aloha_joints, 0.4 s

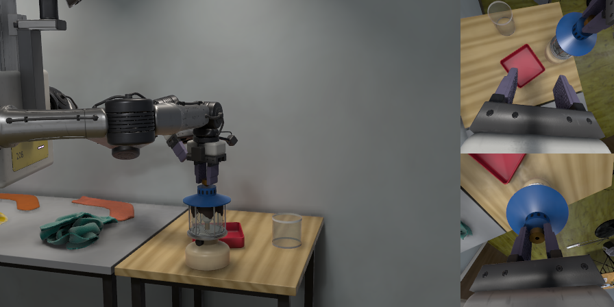R joints 93 3 -94 77 93 -87 -169, 538 78 239, 0 0 -100, 88 -47 0, 25. L joints 36 57 -25 130 -114 80 17, 472 259 274, 52 -37 -77, -58 -82 0, 65. Torso joints 337. Base. Camera 718 -1336 562, -8 98 -18, 100 8 -1
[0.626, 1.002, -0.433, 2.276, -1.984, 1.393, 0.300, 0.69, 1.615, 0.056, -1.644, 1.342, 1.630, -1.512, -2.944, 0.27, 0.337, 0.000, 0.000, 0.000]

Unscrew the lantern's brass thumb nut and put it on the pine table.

[0.628, 1.001, -0.433, 2.274, -1.984, 1.393, 0.299, 0.69, 1.616, 0.052, -1.639, 1.333, 1.630, -1.518, -2.966, 0.43, 0.337, 0.000, 0.000, 0.000]
